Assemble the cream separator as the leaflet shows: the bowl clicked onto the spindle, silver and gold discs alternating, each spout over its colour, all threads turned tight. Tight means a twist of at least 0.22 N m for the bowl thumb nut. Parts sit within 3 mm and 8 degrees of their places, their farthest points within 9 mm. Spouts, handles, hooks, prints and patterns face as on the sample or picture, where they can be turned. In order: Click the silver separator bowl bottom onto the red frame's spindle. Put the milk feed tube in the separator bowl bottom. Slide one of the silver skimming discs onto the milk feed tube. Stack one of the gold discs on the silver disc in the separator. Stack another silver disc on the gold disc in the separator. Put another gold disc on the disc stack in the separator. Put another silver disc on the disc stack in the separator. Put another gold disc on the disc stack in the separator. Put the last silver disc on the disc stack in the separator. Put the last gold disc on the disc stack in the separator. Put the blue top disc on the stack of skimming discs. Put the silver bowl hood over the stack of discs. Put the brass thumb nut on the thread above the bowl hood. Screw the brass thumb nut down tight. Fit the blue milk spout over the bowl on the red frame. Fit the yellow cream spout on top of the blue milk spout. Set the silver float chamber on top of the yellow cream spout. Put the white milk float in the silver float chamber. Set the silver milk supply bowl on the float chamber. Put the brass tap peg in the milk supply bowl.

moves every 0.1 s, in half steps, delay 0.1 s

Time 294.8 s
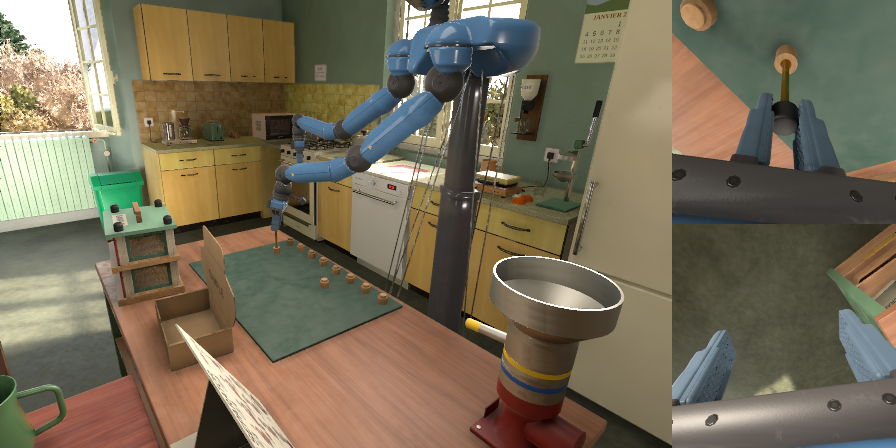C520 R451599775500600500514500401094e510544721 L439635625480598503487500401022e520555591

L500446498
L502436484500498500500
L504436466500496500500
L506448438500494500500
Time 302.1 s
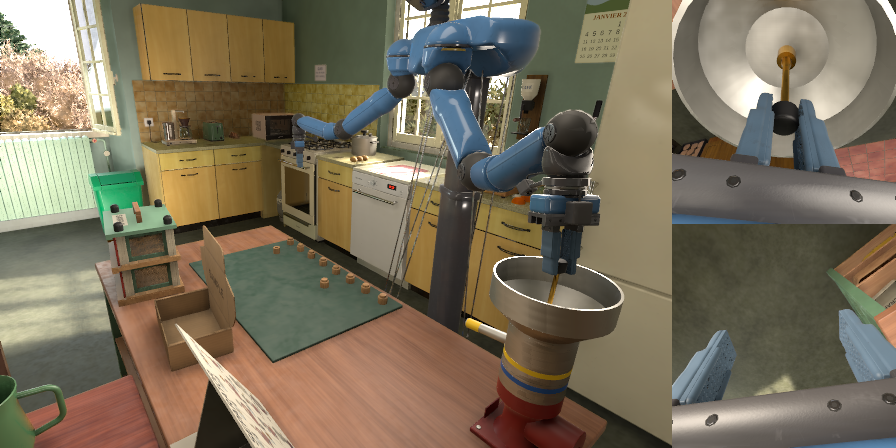C520 R451598775500600500514500401094e510544721 L596570403502598480599500510023e587544488

hold
hold
hold
hold
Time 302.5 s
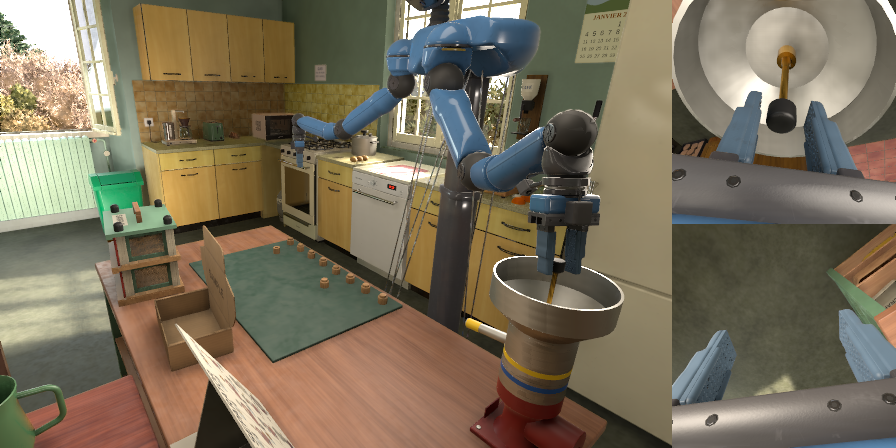C520 R451599775500600500514500401094e510544721 L596570403502598480599500510040e587544488

hold
hold
L501476506
L500454512
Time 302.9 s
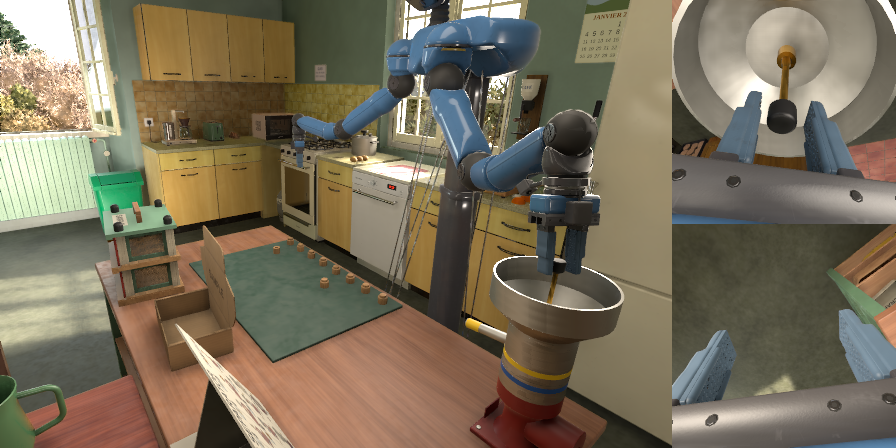C520 R451599775500600500514500401094e510544721 L596570403502598480599500510040e587544488

L500446518490500499500
L496448528478500497500
L495462542470500496500
L495478554470500496500
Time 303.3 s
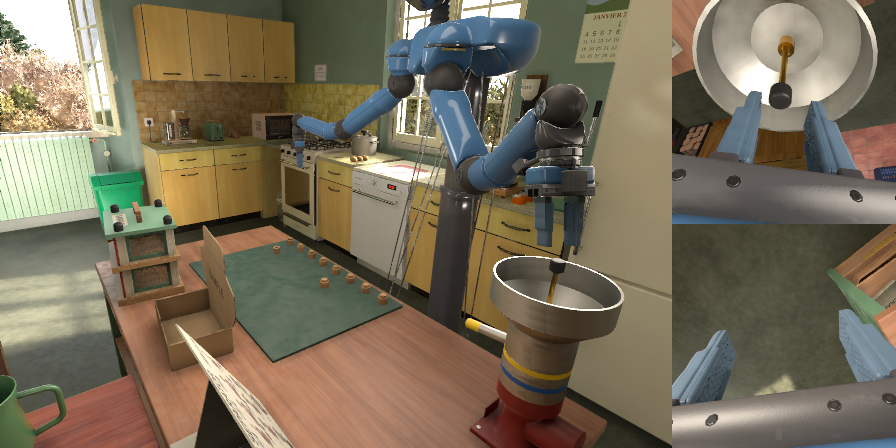C520 R451598775500600500514500401094e510544721 L595557410504594465599500510040e587551493

L495488552476500497500
L497494542484500500500
L499500522
L501502504498500500500
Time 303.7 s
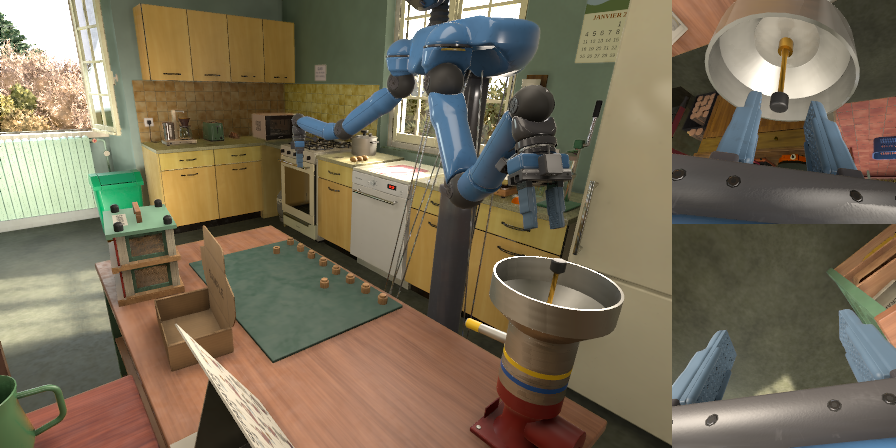C520 R451599775500600500514500401094e510544721 L594555419504588453599500510040e586559501

L500502498
hold
hold
hold
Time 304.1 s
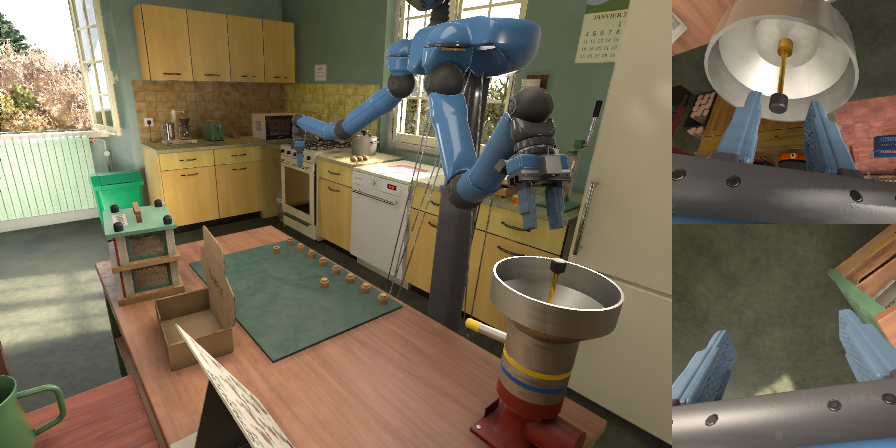C520 R451598775500600500514500401094e510544721 L594556418505588453599500510040e586560502

hold
hold
hold
hold
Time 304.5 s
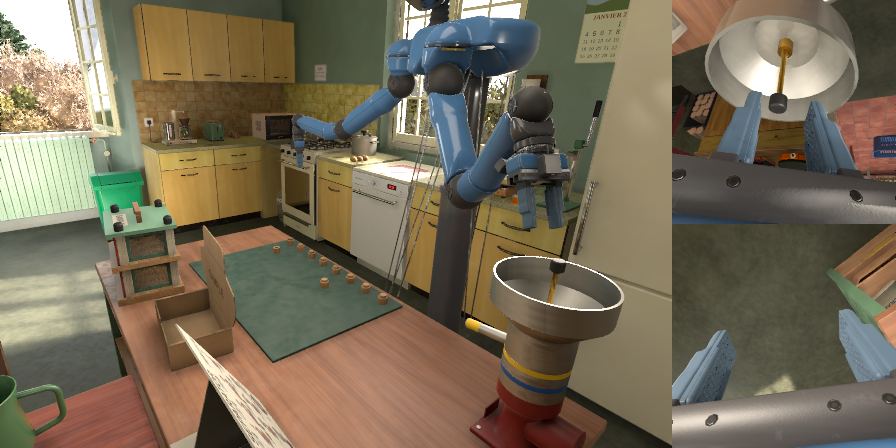C520 R451599775500600500514500401094e510544721 L594555419505588453599500510040e586560502

hold
hold
hold
hold
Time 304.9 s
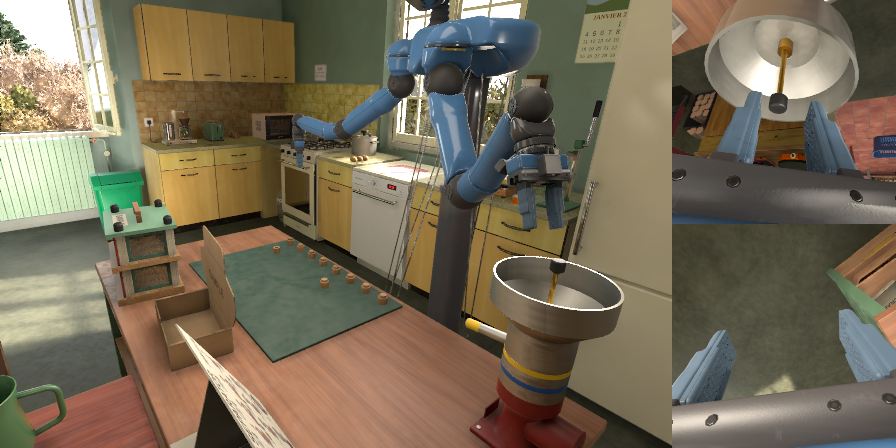C520 R451599775500600500514500401094e510544721 L594556419505588453599500510040e586560502

hold
hold
hold
hold
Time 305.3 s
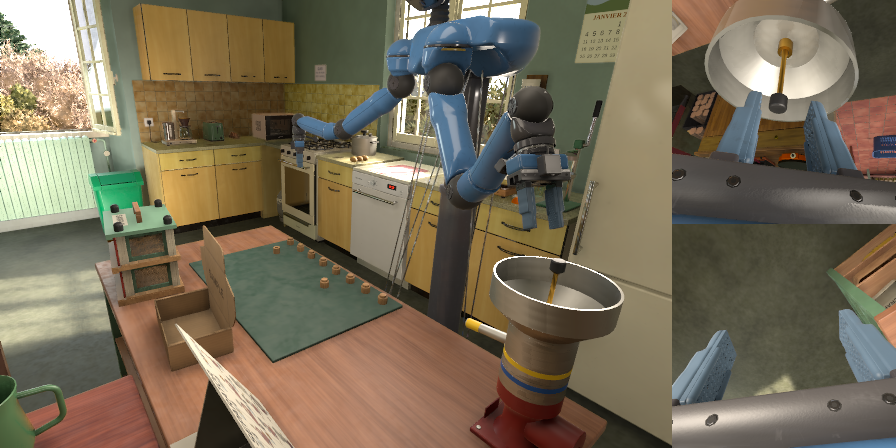C520 R451599775500600500514500401094e510544721 L594555419505588453599500510040e586560502

done
